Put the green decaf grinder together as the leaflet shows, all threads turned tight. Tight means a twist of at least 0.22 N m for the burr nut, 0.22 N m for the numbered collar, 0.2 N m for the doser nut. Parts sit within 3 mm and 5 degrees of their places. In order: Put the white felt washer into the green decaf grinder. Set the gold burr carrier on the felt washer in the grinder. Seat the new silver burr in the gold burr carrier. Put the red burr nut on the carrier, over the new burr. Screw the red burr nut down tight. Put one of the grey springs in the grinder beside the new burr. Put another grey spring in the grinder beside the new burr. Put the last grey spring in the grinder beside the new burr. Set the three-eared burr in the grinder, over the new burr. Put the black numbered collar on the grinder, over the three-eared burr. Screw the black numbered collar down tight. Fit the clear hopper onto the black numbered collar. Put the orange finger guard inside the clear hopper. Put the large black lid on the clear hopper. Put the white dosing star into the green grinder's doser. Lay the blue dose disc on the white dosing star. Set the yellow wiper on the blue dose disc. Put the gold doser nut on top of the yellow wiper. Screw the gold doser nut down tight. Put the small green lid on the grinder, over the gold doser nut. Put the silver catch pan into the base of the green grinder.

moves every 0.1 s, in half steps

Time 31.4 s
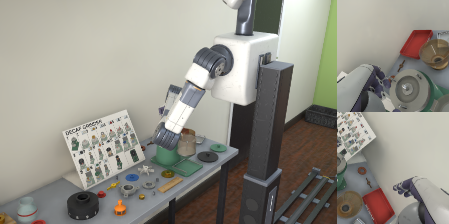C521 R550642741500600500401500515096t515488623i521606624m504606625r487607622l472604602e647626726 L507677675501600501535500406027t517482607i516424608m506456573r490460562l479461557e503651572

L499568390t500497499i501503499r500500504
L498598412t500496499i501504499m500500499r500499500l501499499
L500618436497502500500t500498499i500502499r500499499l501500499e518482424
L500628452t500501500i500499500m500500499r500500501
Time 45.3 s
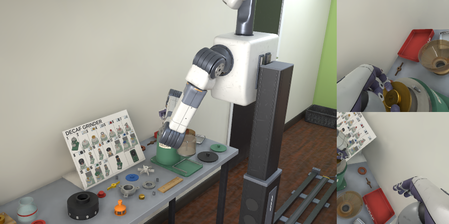C521 R550642741500600500401500515096t515488623i521606624m504606625r487607622l472604602e647626726 L507687688500600500535500406015t517474607i518433608m506455562r490457555l478458551e509654584

L499512498
L500512500
L500510500
L500510500
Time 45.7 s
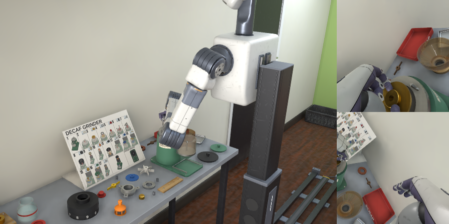C521 R550642741500600500401500515096t515488623i521606624m504606625r487607622l472604602e647626726 L507689688500600500535500406015t517474607i518433608m506455562r490457555l478458551e509654583

L500510500
L500512500
L502512499
L500512500
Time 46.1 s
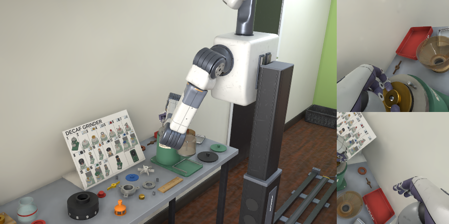C521 R550642741500600500401500515096t515488623i521606624m504606625r487607622l472604602e647626726 L507691688500600500535500406015t516475607i518433608m506455562r490457555l478458551e510654583

L500496500
hold
hold
hold
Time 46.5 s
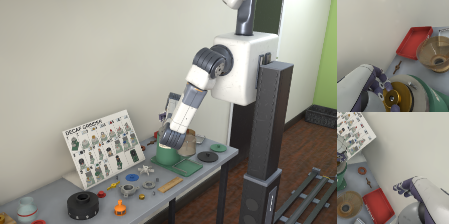C521 R550642741500600500401500515096t515488623i521606624m504606625r487607622l472604602e647626726 L507691688500600500535500406015t516475607i518433608m506455562r490457555l478458551e510654583

hold
hold
hold
L501502502
L501506502
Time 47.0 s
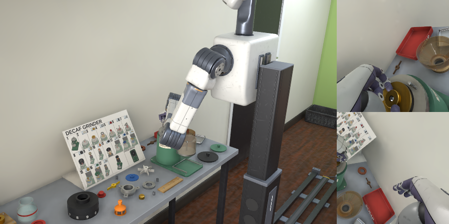C521 R550642741500600500401500515096t515488623i521606624m504606625r487607622l472604602e647626726 L507691688500600500535500406015t516475607i518433608m506455562r490457555l478458551e510654583

L500508500
L500508500
L500508500t501493497
L500508500
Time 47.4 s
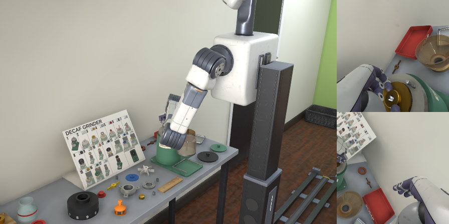C521 R550642741500600500401500515096t515488623i521606624m504606625r487607622l472604602e647626726 L507692688500600500535500406015t516475607i518433608m506455562r490457555l478458551e510654583

L500506500
L500504500
L500504500
hold
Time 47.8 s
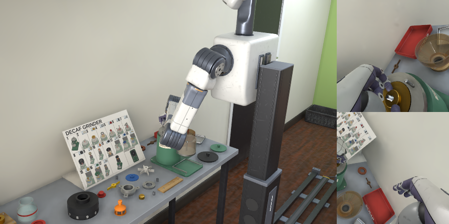C521 R550642741500600500401500515096t515488623i521606624m504606625r487607622l472604602e647626726 L507694688500600500535500406015t517475607i518433608m506455562r490457555l478458551e511655583

hold
L500502500i501508497
Lt500497499i500504499
Lt500501500i500499500
Lt500503500i500497500
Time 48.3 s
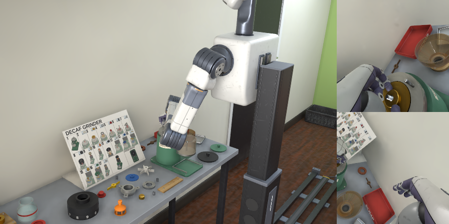C521 R550642741500600500401500515096t515488623i521606624m504606625r487607622l472604602e647626726 L507694688500600500535500406017t517475607i518432608m506455562r490457555l478458551e511655583

Lt499505500i500495500
hold
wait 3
Li500499500
hold
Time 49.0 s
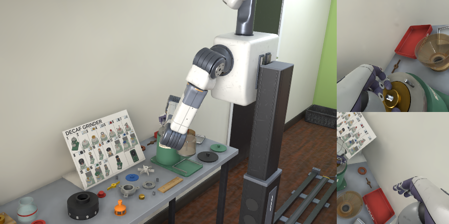C521 R550642741500600500401500515096t515488623i521606624m504606625r487607622l472604602e647626726 L507694688500600500535500406023t516480607i518428608m506455562r490457555l478458551e511655582

L500488500
L500470500
L500454500t500499500m500501503r500501502l500501501
L499448498i499500500m500501506r500504504l501503503
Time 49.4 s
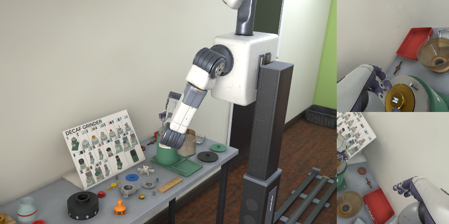C521 R550642741500600500401500515096t515488623i521606624m504606625r487607622l472604602e647626726 L507689688500600500535500406023t516480607i518428608m506455563r490457556l478458551e510654583

L495454484m500500507r500501505l500501504
L486464463m500500506r500501503l500501503
L475480430m500500506r500500506l500501506
L467488404m500501504
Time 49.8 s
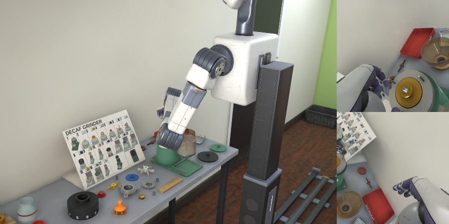C521 R550642741500600500401500515096t515488623i521606624m504606625r487607622l472604602e647626726 L503682679500600500535500406022t516479607i517428608m506456572r490460563l478461557e507653578

L464496398r500501505l501500504
L468500405m500500501r500500502
L475502428
L484502451
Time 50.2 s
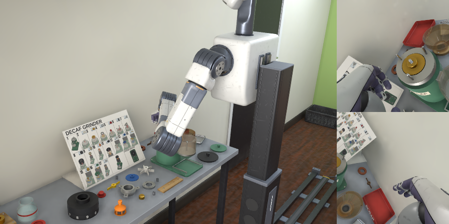C521 R550641741500600500401500515096t515488623i521606624m504606625r487607622l472604602e647626726 L498682663500600500535500406022t516479607i517428608m506456574r490460566l479461560e504649559

L490502475
hold
hold
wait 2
Lt501503505i500495507m500500507
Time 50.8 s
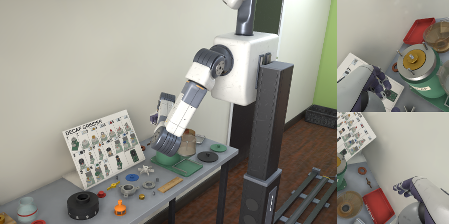C521 R550642741500600500401500515096t515488623i521606624m504606625r487607622l472604602e647626726 L497682660500600500535500406022t516479607i517428608m506456574r490460566l479461560e503647555

Lt502513514i501483516m499494526
Lt501524517i503473516m498470545
Lt500528510i506477508m501445542
Lt498519503i503491502m504449526
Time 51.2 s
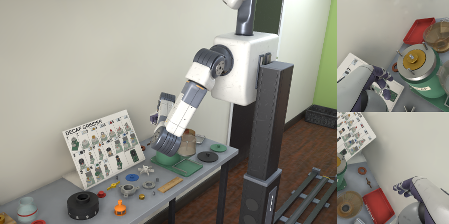C521 R550642741500600500401500515096t515488623i521606624m504606625r487607622l472604602e647626726 L497682660500600500535500406072t517502624i520399625m506431620r490460566l479461560e503647555

Lt498509499i504495499m500464506
Lt498504499m500484499
hold
Li500499500
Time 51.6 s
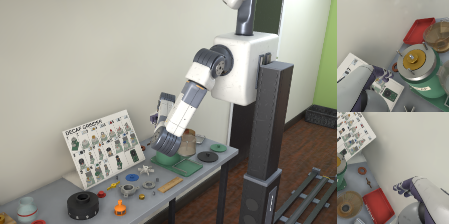C521 R550642741500600500401500515096t515488623i521606624m504606625r487607622l472604602e647626726 L497682660500600500535500406096t515511623i524394624m507394625r490460566l479461560e503647555

L499502498t500496501i500506501m500505500
L495514484t500489501i500511501m500512500
L488532466500498500500t500492501m500512500
L478558438500496500500t500495500i500505500m500505500e505474432
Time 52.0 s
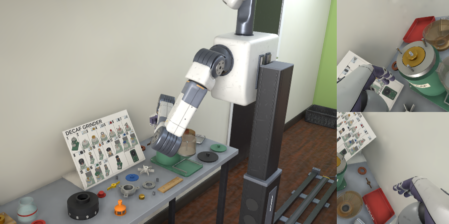C521 R550642741500600500401500515096t515488623i521606624m504606625r487607622l472604602e647626726 L496684657500600500536500407084t515503625i524404625m507404625r490460566l479461560e504646552

L471580418500494500500t500496500i500503500m500504500
L467596404500494500500t500495500m500502500l500500499
L467602404500494500500t500497500i500502500l500501500
L468606405500492500500t500495500i500503500m500503500l500500499
